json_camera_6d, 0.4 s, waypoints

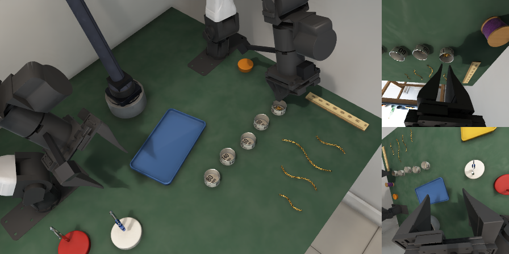R -149 73 600, 58 46 67, -55 83 -10, 75. L 215 -76 783, 26 75 60, 82 -51 28, 15. Camera 1526, -7 -56 -83
{"right": {"position": [-0.149, 0.073, 0.600], "rotation": [0.603, 0.316, -0.732, -0.553, 0.828, -0.098], "gripper": 0.075}, "left": {"position": [0.215, -0.076, 0.783], "rotation": [-0.514, -0.422, 0.747, 0.817, -0.506, 0.277], "gripper": 0.015}}

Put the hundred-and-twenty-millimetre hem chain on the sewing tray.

{"right": {"position": [-0.149, 0.073, 0.600], "rotation": [0.603, 0.316, -0.732, -0.553, 0.828, -0.098], "gripper": 0.075}, "left": {"position": [0.216, -0.059, 0.812], "rotation": [-0.513, -0.419, 0.749, 0.817, -0.506, 0.276], "gripper": 0.015}}
